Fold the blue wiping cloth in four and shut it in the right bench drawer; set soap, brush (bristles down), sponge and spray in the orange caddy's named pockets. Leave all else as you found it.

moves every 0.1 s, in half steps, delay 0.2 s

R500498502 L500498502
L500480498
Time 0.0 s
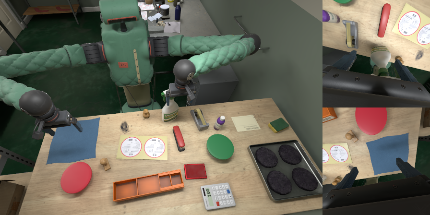C555 R394661331500600500401500484110e286625394 L523664374500600500401500484110e621628451

L502454492
L501426486
L502408482e478464479
L502408482e478460481
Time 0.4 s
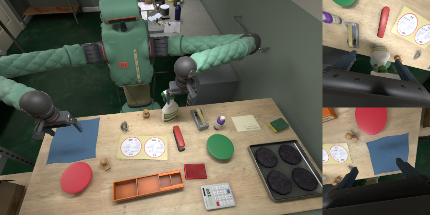C555 R394661331500600500401500484110e286625394 L523655372500600500401500484110e619625450

L501420484e480468481
L502450492
L502476498
L502494500
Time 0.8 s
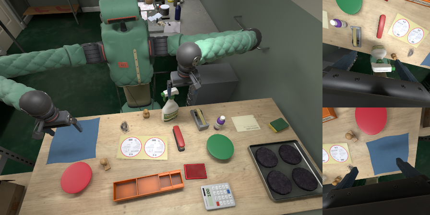C555 R394661331500600500401500484110e286625394 L524640368500600500401500484110e616619448

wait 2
L499498504
hold
L499496506
hold
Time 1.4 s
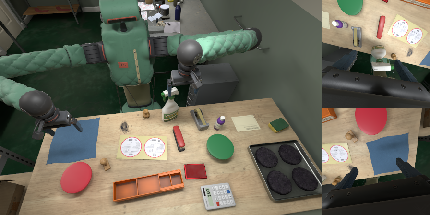C555 R394661331500600500401500484110e286625394 L524639368500600500401500484110e615618448

hold
hold
B497499500
B490497500
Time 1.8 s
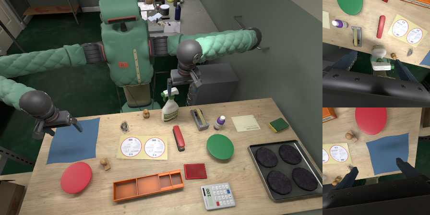C555 R394661331500600500401500484110e286625394 L524638368500600500401500484110e615618448

B479494500
B468490500
R495492511 B458487500
B450485500
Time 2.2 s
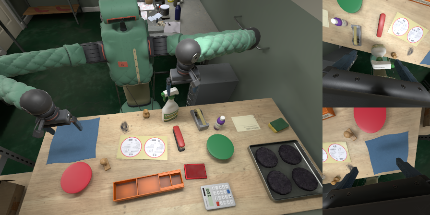C555 R392662334500600501401500484110e284625399 L522639372500600501401500484110e613618453

B443483500
B439482500
L500498500 B438481500
B437481500
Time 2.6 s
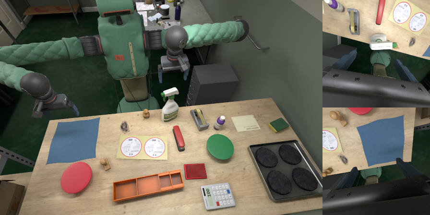C555 R381661358500600500401500484110e271625425 L511638396500600500401500484110e601618478

B438482500
B442483500
B450485500
B458487500
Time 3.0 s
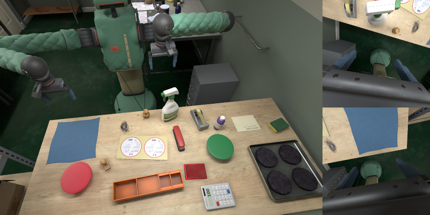C555 R368661383500600500401500484110e260625448 L499638420500600500401500484110e589618502

B469491500
B479494500
B491497500
hold
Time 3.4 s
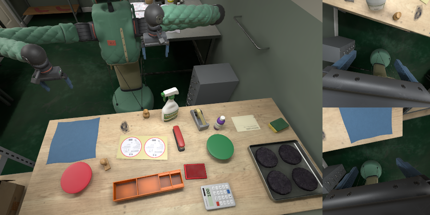C555 R361661398500600500401500484110e254625461 L491638436500600500401500484110e582618515

hold
hold
hold
hold
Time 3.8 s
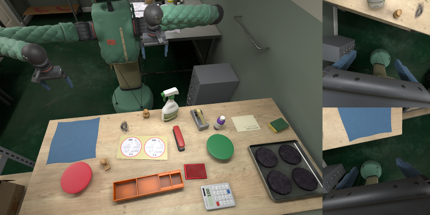C555 R361662398500600501401500484110e253625462 L491639436500600501401500484110e582618516

hold
hold
hold
hold
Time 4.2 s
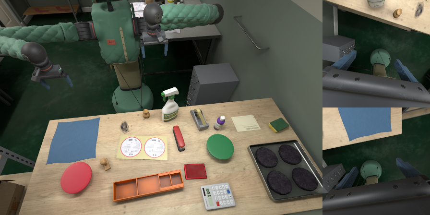C555 R360661399500600500401500484110e253625463 L491638437500600500401500484110e582618516

R497506485500510500460 L483510482500492500460
R493514466500520500460 L467522462500484500460
R491522449500526500460 L452534440500476500460
R492526443500530500460 L443540426500470500460e451490424
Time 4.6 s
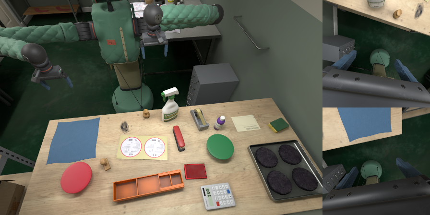C555 R360662396500600500401500489091e254626461 L488640434500600500402500480098e580617512

R492526443500532500476 L437542423498470500469e444488420
R490524444498532500500 L437542423498470500500e442494420
R491522447498532500500 L439540425498470502500e440500419
R494522445498530500500 L439538423498468502500e436502420
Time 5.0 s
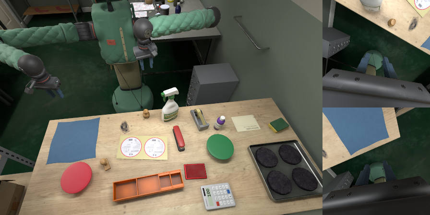C555 R359668385500600501400500508038e257627458 L478648420500600501407501462037e572615501

R494524443498530502500 L440540421498468500500e432504419
R492524443498532502500 L438542421498468500500e427506420
R492522443500532500500 L438540419498468502500e425508422
R494524443500532500500 L438540421498468502500
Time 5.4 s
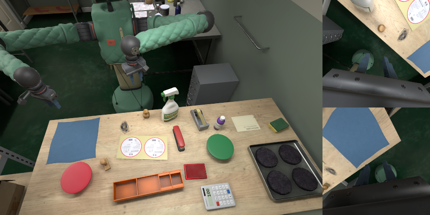C555 R357673373500600500405500531038e260628454 L465657402500600501419501442037e559614485

R494524443498532500500 L438540421498468502500
R494522443498530500500e538506467 L440540421498470500500
R494522445498530500500 L440538421498470500500
R494522445498532502500 L440538421498468502500
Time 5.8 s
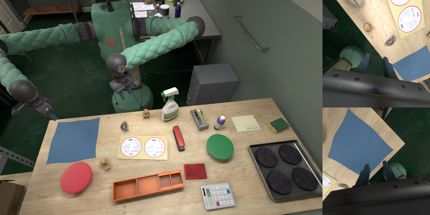C555 R355679359500600501415500553038e265630449 L451667384500600501435501424037e544615470

R494526443498532502500 L438540419498468502500e402528433
R494524443498530500500 L440540419498468500500
R494526445500532500500 L438540421498468500500
R493528447500532500500 L440540421498470502500
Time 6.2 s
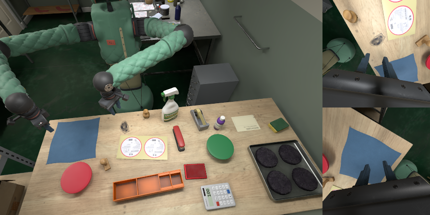C555 R353686345500600500432500573038e273631443 L436677364500600501456501410037e521619455

R495526448498530502500 L442540422498470502500
R495528448498530502500e553520463 L441542424498468500500
R495530450498532500500e556520461 L443544426498468500500
R495532450498532500500 L443550426498468500500
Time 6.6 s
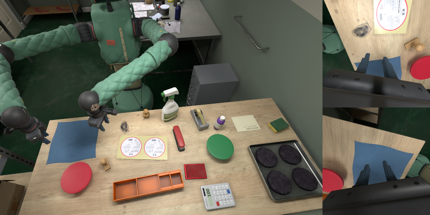C555 R351692334500600500449500586038e278633439 L424686349500600501475501403037e506625447

R494534452498530500500 L446554429496470499500
R494536454500530502500 L449556433496470499500
R495530460500528502500 L460548448498474502500
R499524469498522502500 L471538463498482502500
